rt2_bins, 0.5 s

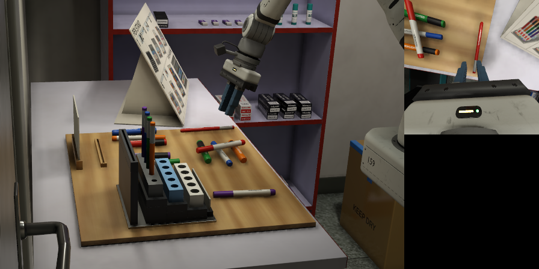R 354 -482 75, 34 3 -94, 26 -97 6, 23. Base. Camera 865 1089 630, -26 -90 -36, -97 26 4

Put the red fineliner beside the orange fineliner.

0 121 118 115 139 130 87 202 128 128 128
